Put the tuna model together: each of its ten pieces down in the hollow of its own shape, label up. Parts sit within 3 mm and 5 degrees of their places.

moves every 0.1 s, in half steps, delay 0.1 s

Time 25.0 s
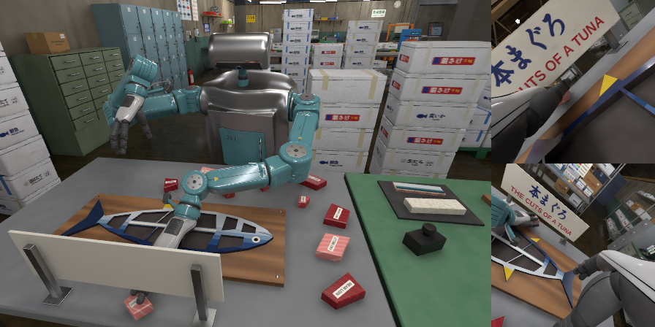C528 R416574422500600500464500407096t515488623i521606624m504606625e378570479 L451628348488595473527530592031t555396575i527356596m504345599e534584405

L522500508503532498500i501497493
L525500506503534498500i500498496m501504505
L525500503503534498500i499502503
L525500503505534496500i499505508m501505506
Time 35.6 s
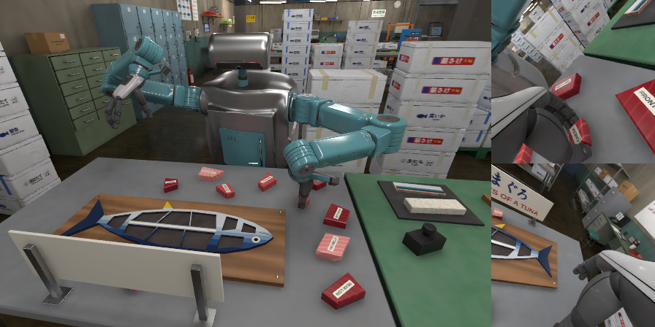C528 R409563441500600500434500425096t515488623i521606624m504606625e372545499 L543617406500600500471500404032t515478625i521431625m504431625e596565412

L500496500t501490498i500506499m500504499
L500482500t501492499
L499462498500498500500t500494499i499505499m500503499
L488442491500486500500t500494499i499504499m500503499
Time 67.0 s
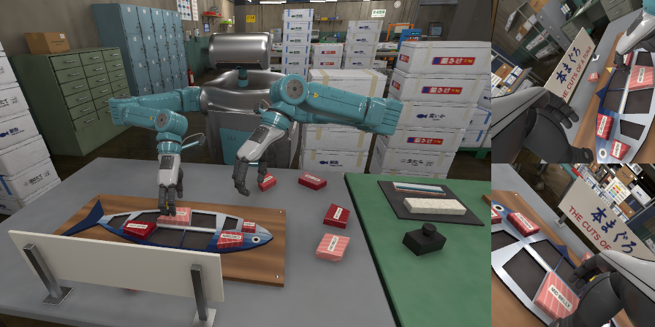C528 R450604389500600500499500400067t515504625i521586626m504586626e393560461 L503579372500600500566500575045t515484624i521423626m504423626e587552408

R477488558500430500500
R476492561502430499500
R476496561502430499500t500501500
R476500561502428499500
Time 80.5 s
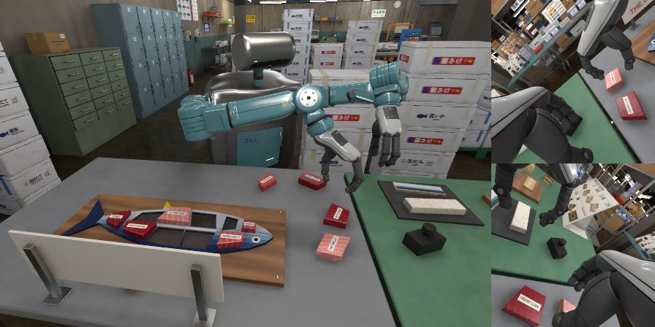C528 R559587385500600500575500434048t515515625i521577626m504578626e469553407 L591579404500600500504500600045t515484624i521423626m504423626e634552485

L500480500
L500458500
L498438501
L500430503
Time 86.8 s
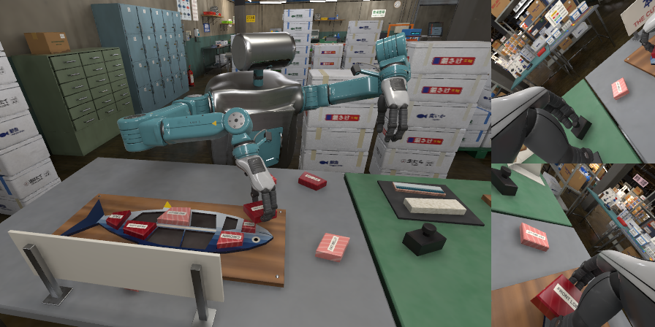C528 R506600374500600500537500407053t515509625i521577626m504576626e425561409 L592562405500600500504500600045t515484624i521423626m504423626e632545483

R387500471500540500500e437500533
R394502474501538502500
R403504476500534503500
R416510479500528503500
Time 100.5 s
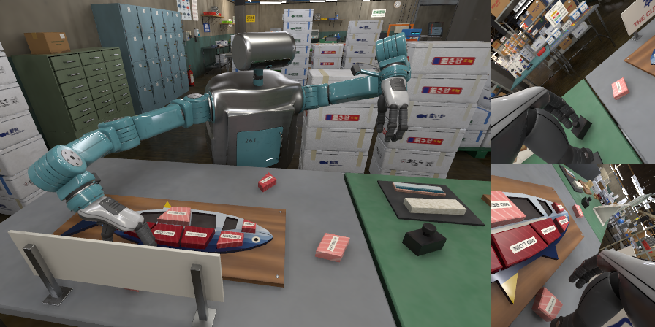C528 R438605340499598478600499495061t515508624i521584626m504585625e407566419 L592562405500600500504500600045t515484624i521423626m504423626e631545483

R498522497496492501500
R499508498
hold
hold
R498518501t500505500i500496500m500495500e496500501
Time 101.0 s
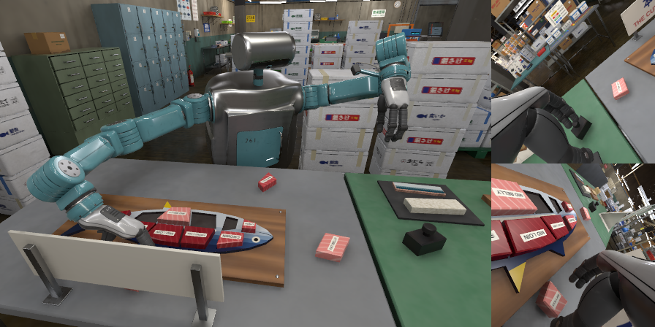C528 R438608339500597476600500501061t515508624i521584626m504585625e410568417 L592562405500600500504500600045t515484624i521423626m504423626e631545483

R498536501500498500500
R498540501i500496500m500495500
R500534500t500504500i500495500m500495500
R500518500t500504500i500495500m500495500
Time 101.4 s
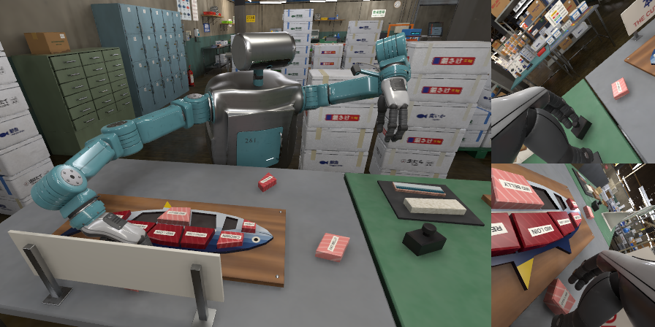C528 R438614340500597476600500501053t515513625i521581626m504580625e409569417 L592562405500600500504500600045t515484624i521423626m504423626e632545483

Rt500504500i500495500m500495500
R500500500t500504500i500494500m500495500
Rt500504500i500494500m500495500
Rt500504500i500494500m500495500
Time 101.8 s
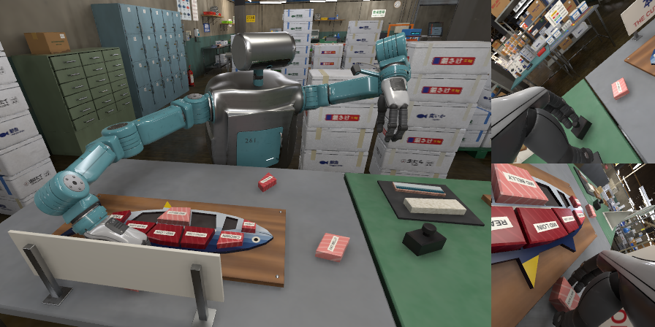C528 R438616340500597476600500501043t515517625i521575626m504574625e409570417 L592562405500600500504500600045t515484624i521423626m504423626e632545483

Rt500505500i500494500m500495500
Rt500505500i500494500m500495500
Rt500505500i500494500m500495500
Rt500502500i500498500m500499500
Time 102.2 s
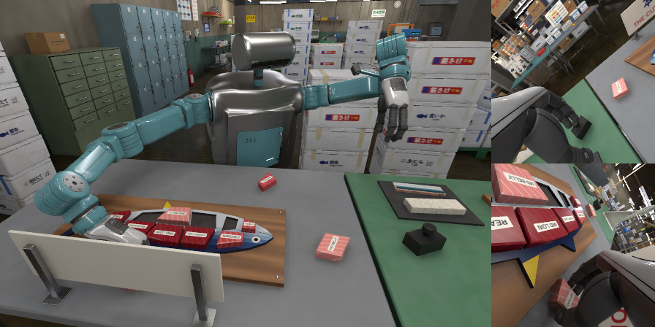C528 R438616340500597476600500501032t515521625i521568626m504568626e409570417 L592562405500600500504500600045t515484624i521423626m504423626e632545483

Rt501506499i500496499m500499499
Rt501511498i500494498m500498499
Rt501512497i500493497
Rm500497499
Rt501512498i499491498m500495499
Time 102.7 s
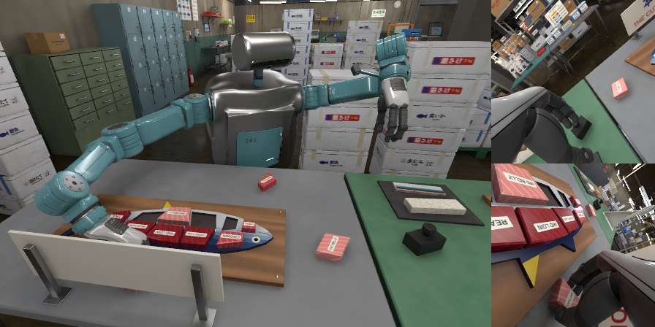C528 R438616340500597476600500501030t515522624i522567625m504568625e409570417 L592562405500600500504500600045t515484624i521423626m504423626e632545483

R500496500t501511498
R500480500t500509499i499493499m500496499
R501462502500502500500t500508499i500494499
R508446507500516500500t500508499i500495499m501498499
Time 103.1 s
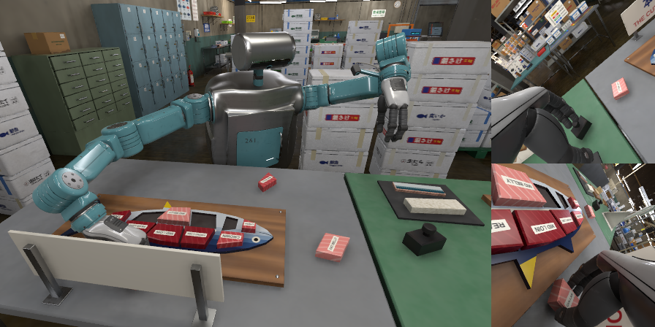C528 R438614340500597476600500501030t515522625i521566626m504567626e409570417 L592562405500600500504500600045t515484624i521423626m504423626e632545483

R517440512500532500500t500507499
R526452520500550500500i500496499
R535468526500562500500
R539482528502566499500t501506499e461484538
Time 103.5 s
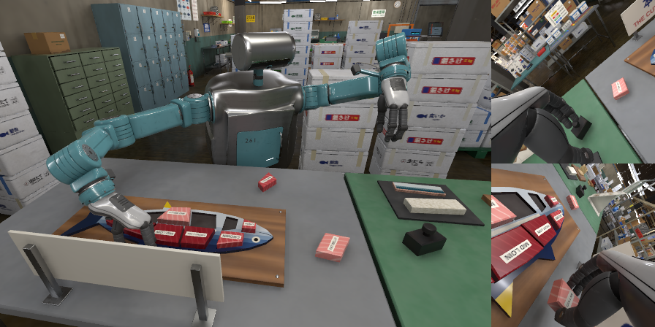C528 R441603343493597477597501474030t515521625i521566626m505567625e402566423 L592562405500600500504500600045t515484624i521423626m504423626e632545483

R539486528500568497500e472482529
R540492529500568497500
R540494529500568500500
R538496526500568500500
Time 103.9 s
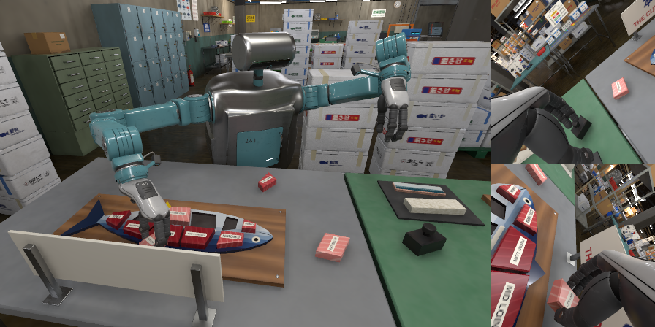C528 R449601349483597483573501432031t515521625i521566626m505567625e396563429 L592562405500600500504500600045t515484624i521423626m504423626e632545483

R538496523499570498500
R538498523499570498500
R537500525499570498500
R536500527502568499500
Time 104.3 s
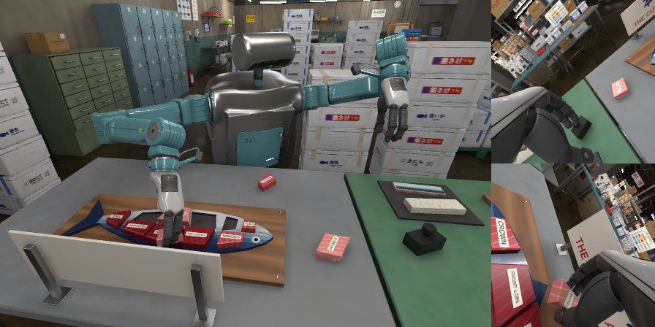C528 R457600355477597492531500405031t515521625i521566626m505567625e400562425 L592562405500600500504500600045t515484624i521423626m504423626e631545483

R538500526502568499500e563486454
R537500525500570500500e569484455
R537500525500570500500
R535500526501568502500e576486461
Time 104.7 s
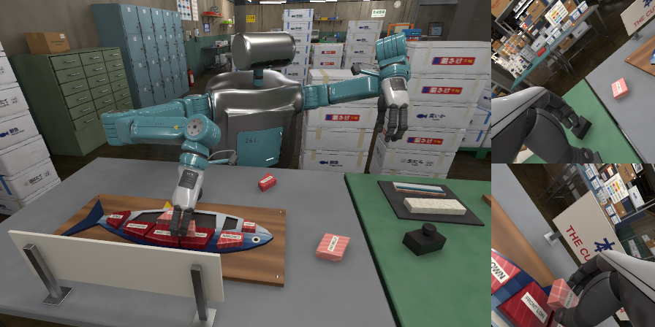C528 R464600361477597504481500402031t515521625i521566626m505567625e412560416 L592562405500600500504500600045t515484624i521423626m504423626e631545483

R535500526501568502500e575470470
R535500526500568500500e577460476
R535500526500568500500e578452483
R535500526500568500500e578446490
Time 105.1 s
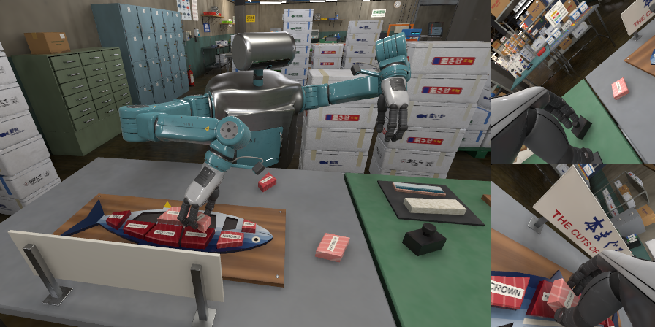C528 R472601367481597516436500423031t515521625i521566626m505567625e428554409 L592562405500600500504500600045t515484624i521423626m504423626e631545483

R534498527500568500500e578448496
R532500526500568500500e573460499
R532502526500566500500e570468502
R531504524500562500500e558480503
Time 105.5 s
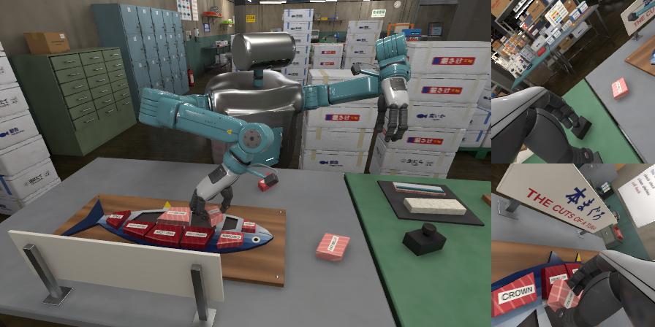C528 R479601373491597523407500463031t515521625i521566626m505567625e444544408 L592562405500600500504500600045t515484624i521423626m504423626e631545483

R527504522500556500500e546486505
R523506520500548500500e538486506
R521508517500540500500e531488507
R515512513500532500500e522496503
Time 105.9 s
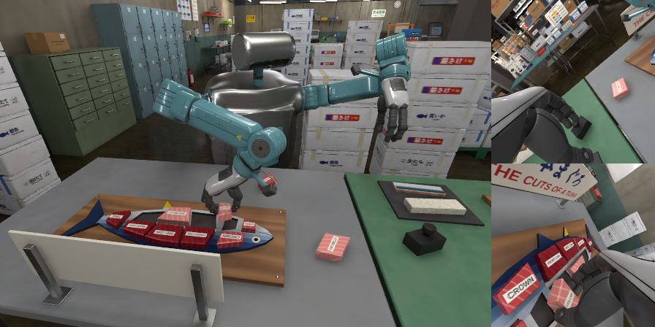C528 R485602377500597524400500501031t515521625i521566626m505567625e455540408 L592562405500600500504500600045t515484624i521423626m504423626e631545483

R510516510502522499500
R506518505502512499500
R501518502
R500510500
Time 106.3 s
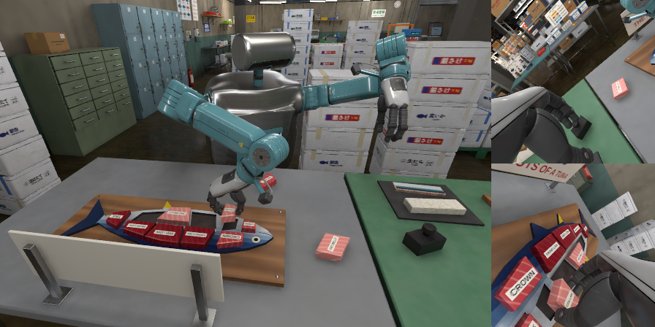C528 R488605379504597524401500516031t515521625i521566626m505567625e458541408 L592562405500600500504500600045t515484624i521423626m504423626e631545483

hold
R500500500
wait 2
R500502500
R500506500
R500514500
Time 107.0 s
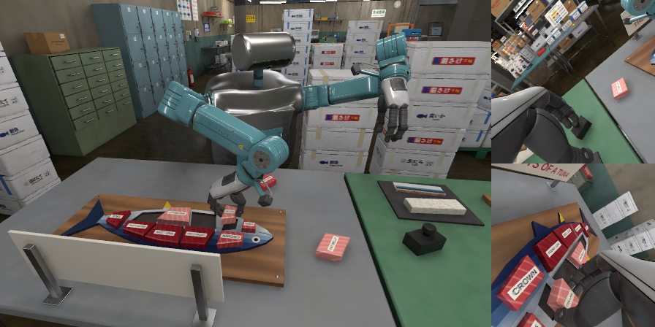C528 R488606379504597524401500516031t515521625i521566626m505567625e458542408 L592562405500600500504500600045t515484624i521423626m504423626e631545483

R500518500
R500520500
R500518500
R500518500
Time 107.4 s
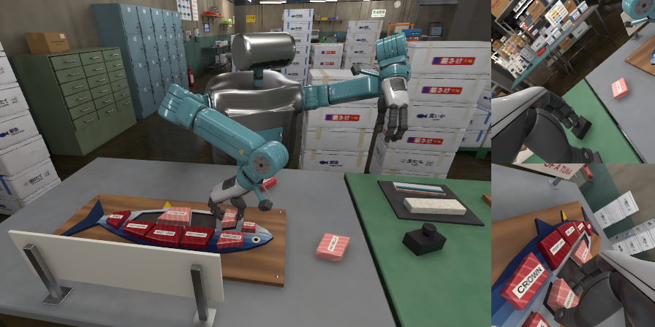C528 R488610379504597524401500515031t515521625i521566626m505567625e458544407 L592562405500600500504500600045t515484624i521423626m504423626e631545483

R500518500
hold
hold
hold
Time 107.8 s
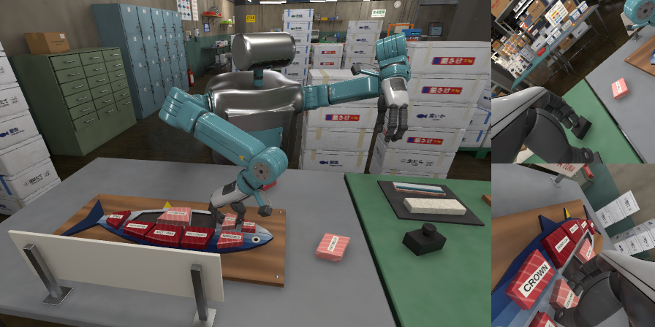C528 R488613379504597524401500516031t515521625i521566626m505567625e458545407 L592562405500600500504500600045t515484624i521423626m504423626e631545483

R502504499t501503500i500498500m500499500
Rt500501500i500500501m500499500
R504504499t500499500i500501500m500501500
R504502499t500499500i500502500m500502500
R503492500t500498500i500503500m500503500
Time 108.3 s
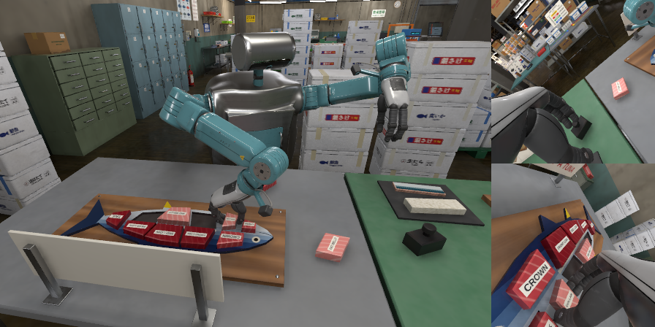C528 R488613379503597524401499516032t515520625i521567626m505567626e459545407 L592562405500600500504500600045t515484624i521423626m504423626e631545483

R500478500t500497500i500503500m500503500
R500462500t500499500
R500460500t500501500i500503500m500502500
R502474499t500503500
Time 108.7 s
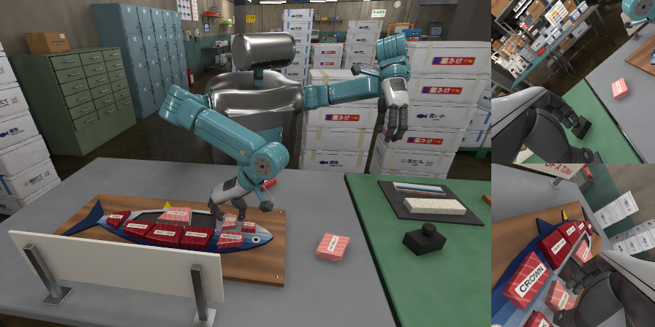C528 R488609379504597524401500515038t515518625i521570626m505571626e459544408 L592562405500600500504500600045t515484624i521423626m504423626e632545483

R500490500i500502500
Ri500500499
Rt500501499i500500499
R500498500t500500499i500501500m500502500
R504488499497496500500t500494500i500507500m500507500
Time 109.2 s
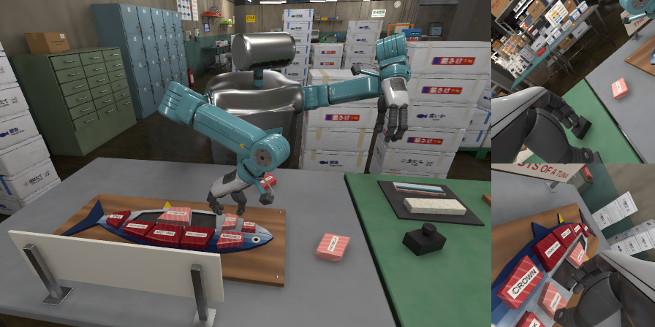C528 R488605379504597524401500516036t515521625i521572625m505572626e458542408 L592562405500600500504500600045t515484624i521423626m504423626e631545483

R510478497496488501500t500488500i500512500m500512500
R525478493494470502500t500483500i500516500m500516500
R541486491494454499500t500485500i500515500m500515500e529482511
R553494487494442499500e535482513
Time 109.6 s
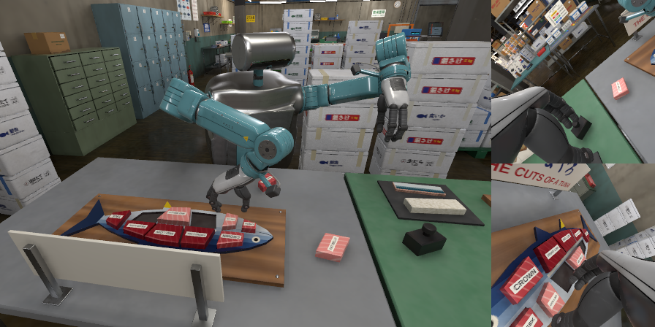C528 R490602378501598522400500505058t515511625i521583626m504583626e460540409 L592562405500600500504500600045t515484624i521423626m504423626e631545483

R557496486494436499500t500495500e534484512
R559498485494432499500e526488510
R557498486495432496500e516484511
R556500484495432496500
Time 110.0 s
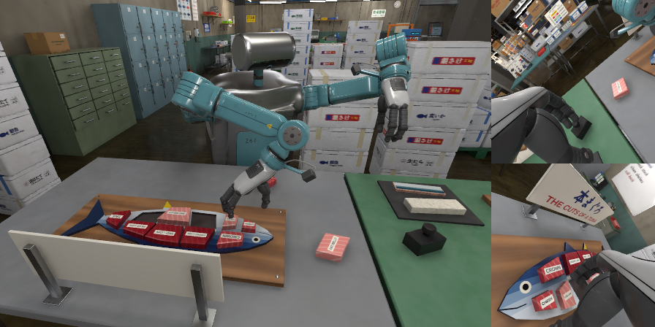C528 R502601375492598517408500460077t515501625i521593626m504593626e467537411 L592562405500600500504500600045t515484624i521423626m504423626e632545483

R557498486495432496500
R557500486496432495500
R556500484496432495500
R556500484498432494500e481510492
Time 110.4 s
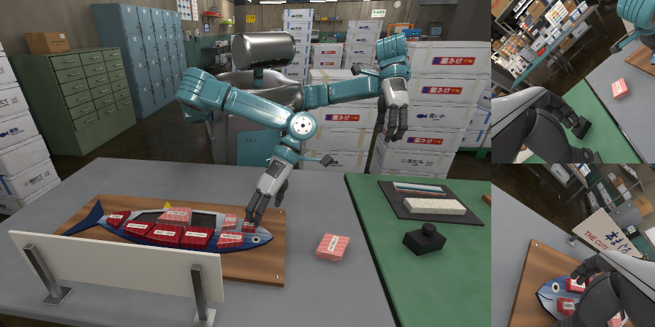C528 R514600371488599509439500421078t515500625i521593626m504593626e469535413 L592562405500600500504500600045t515484624i521423626m504423626e631545483

R556500484498432494500 Le500496503
R556502484498432494500
R555498486499432493500
R555502486499432493500
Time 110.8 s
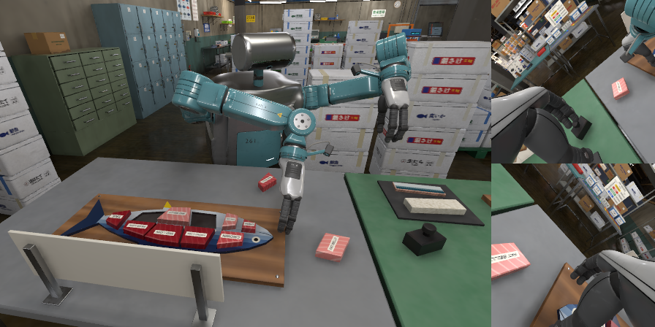C528 R526600368488599501485500401078t515500625i521593626m504593626e466536411 L592562405500600499504501600045t515484624i521423626m504423626e631544484

R555504483501434494500
R555504483502434493500
R553504484502432493500e491528489
R551510484502434493500e500530490
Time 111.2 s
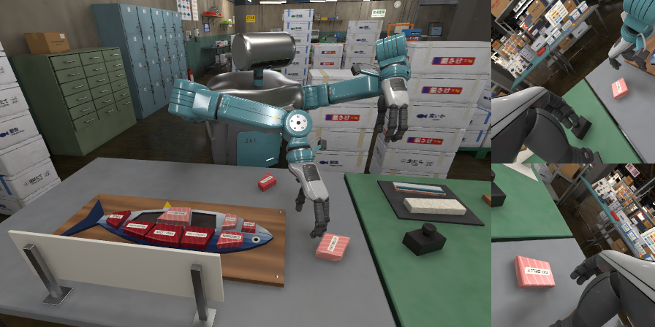C528 R538601365492600497534500406078t515500625i521593626m504593626e463541409 L592562405500600500504500600045t515484624i521423626m504423626e632544484

R548512483504440495500e510540490
R543518484504448495500e515548491
R536522487504456495500
R524528492504470495500
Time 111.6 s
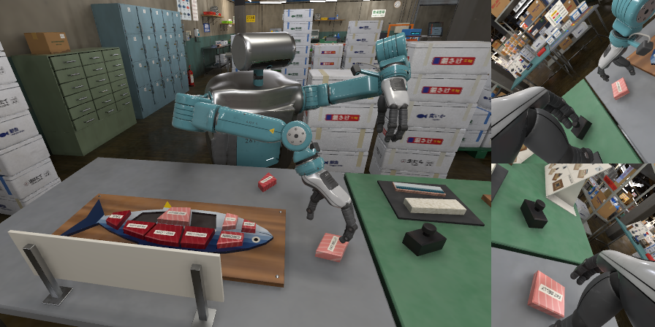C528 R549603361497600497571500430078t515500625i521593626m504593626e465549407 L592562405500600500504500600045t515484624i521423626m504423626e631544484

R514532495505482496500
R505522496503492498500
hold
R500500500
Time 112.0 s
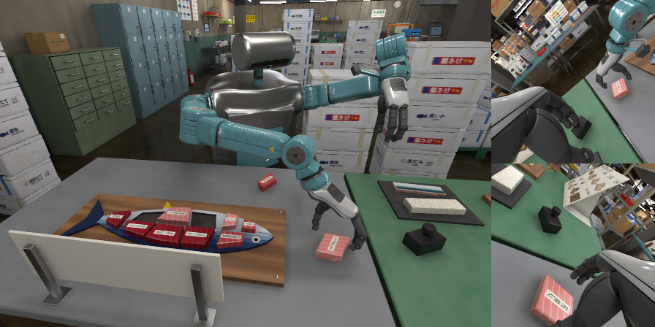C528 R552609360500600500581500442078t515500625i521593626m504593626e468556406 L592562405500600500504500600045t515484624i521423626m504423626e632544484

R500500500500500500500
hold
R500502500t500502500i500498500m500498500
R500518500t500504500i500496500m500495500
R500534500t500504500i500496500
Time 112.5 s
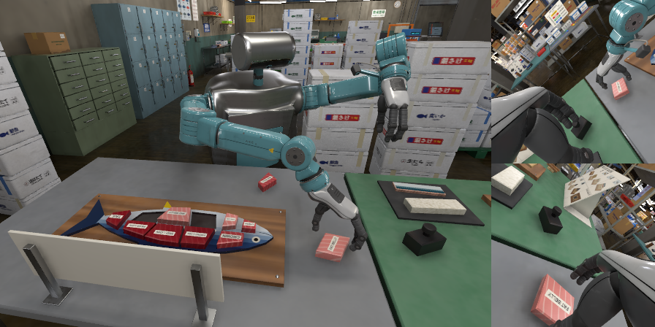C528 R552609360500600500581500442076t515501625i521592626m504592626e468556406 L592562405500600500504500600045t515484624i521423626m504423626e632544484

R501540502t500504500i500496500m500495500
R500534500t500504500i500496500m500495500
R500520500t500504500i500496500m500495500
Rt500504500i500496500m500495500
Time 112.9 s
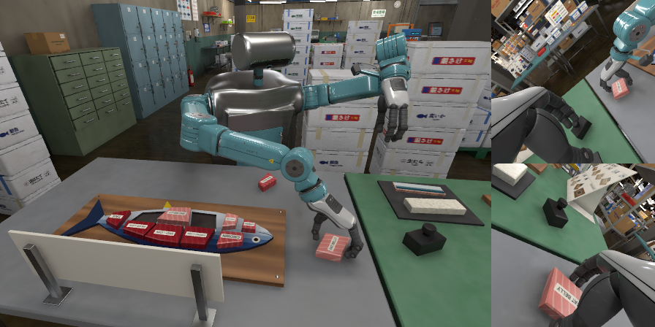C528 R552617360500600500581500442065t515506625i521587626m505586626e468560406 L592562405500600500504500600045t515484624i521423626m504423626e632544484

Rt500504500i500496500m500495500
Rt500504500i500495500m500495500
Rt500504500i500495500m500494500
Rt500504500i500495500m500494500
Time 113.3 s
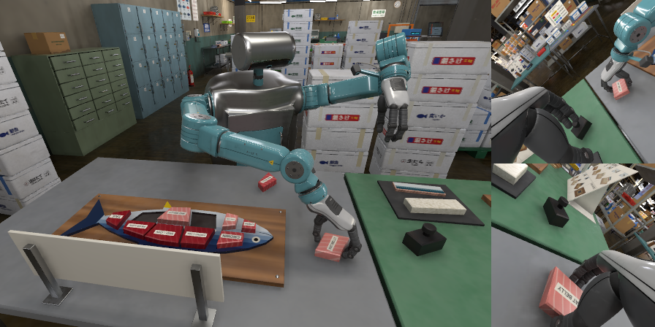C528 R552617360500600500581500442056t515510625i521581626m505580626e468560406 L592562405500600500504500600045t515484624i521423626m504423626e632544484

Rt500499500i500495500m500500499
Rt499500500i500499500m500499499
Rt500505500i500498500m500497499
Rt500510499i500496499m500496499
Rt501513499i500494499m500495499
hold
R500496500t500511499i500494499m500495499
R500480500t500510499
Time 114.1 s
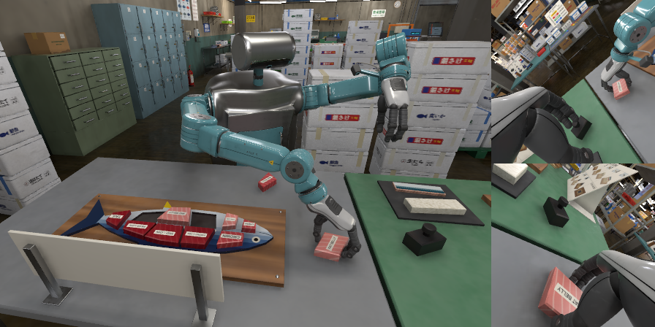C528 R552617360500600500581500442052t516511624i521578625m505578625e468560406 L592562405500600500504500600045t515484624i521423626m504423626e632544484

R498460501500498500500t500509499i500495499
R484440505500488500500i500495500e479468499
R465430510500476500500t500509500i500496500e459466496
R437442516500458500500t500508500m500496500
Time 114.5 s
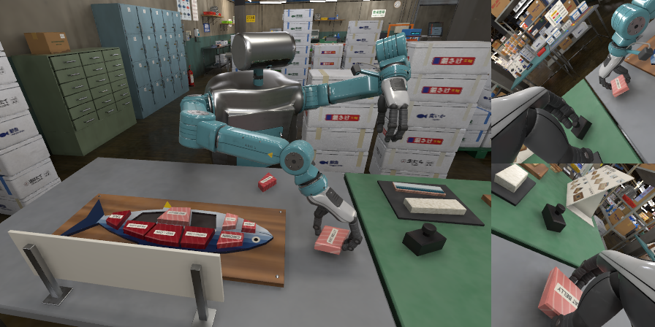C528 R551610361500600500583500445052t516511624i521578625m505578625e466557406 L592562405500600500504500600045t515484624i521423626m504423626e632544484

R416462525500440500500
R402482527501432502500
R400492527501430502500
R401498529503430500500
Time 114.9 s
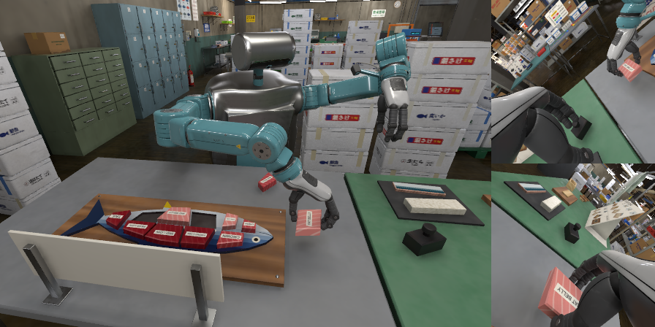C528 R535601365500600499598500480052t515511625i521578625m505578626e450557405 L592562405500600500504500600045t515484624i521423626m504423626e632544484

R402500527503432500500e446518506
R401502526501432502500e458512505
R400502527501430502500e466510506
R401502529503430500500e472508506
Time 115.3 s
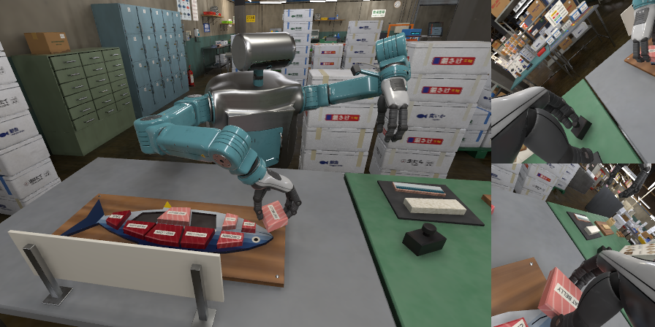C528 R515600371500600499596500529052t515511625i521578625m505578626e438561405 L592562405500600500504500600045t515484624i521423626m504423626e632545484

R401500529501430502500
R402502527501432502500
R405502528502434503500
R411504526502438503500
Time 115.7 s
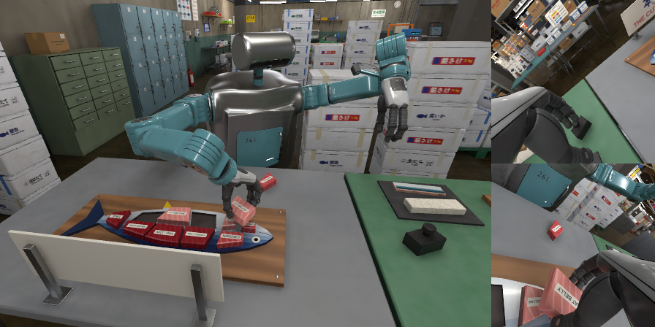C528 R494600377501600499570500572052t515511625i521578625m505578626e431563407 L592562405500600500504500600045t515484624i521423626m504423626e632544484

R419504522501442502500
R429506519501450502500e476494508
R441510518501458502500e478482507
R454516513500468503500e482482506
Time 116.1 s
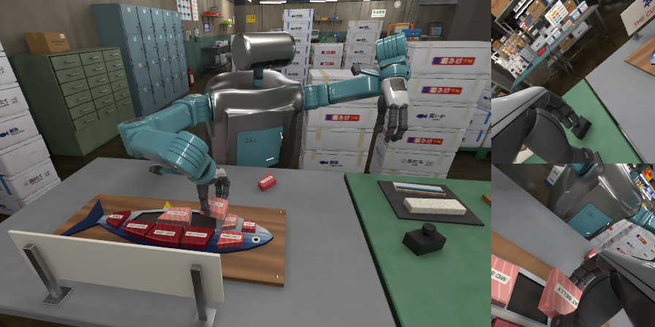C528 R477601382501600500535500594052t515511625i521578625m505578626e426563409 L592562405500600500504500600045t515484624i521423626m504423626e632544484

R466522508500478503500e486490505
R484522505501488502500e492498506
R494520502e498502501
R500512500
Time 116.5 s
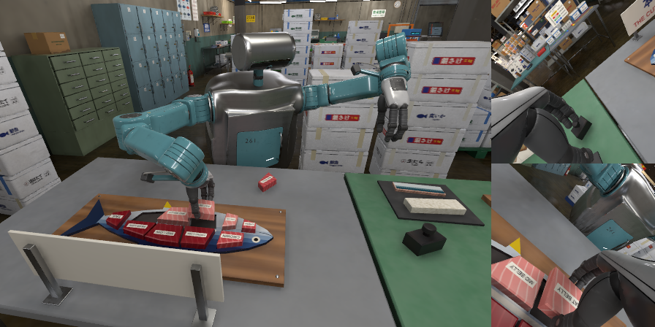C528 R470605384500600500518500598052t515511625i521578625m505578626e423561410 L592562405500600500504500600045t515484624i521423626m504423626e631544484

hold
hold
hold
R500502500500498500500
R503506500
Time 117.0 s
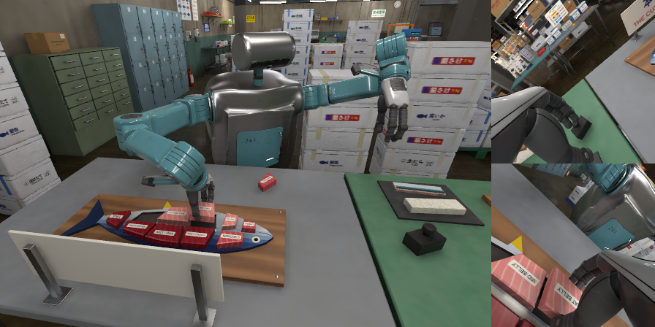C528 R469607384500600500518500598052t515511625i521578625m505578626e423561410 L592562405500600500504500600045t515484624i521423626m504423626e632544484

R503512500500498500500
R502516499
R500518500
R500518500
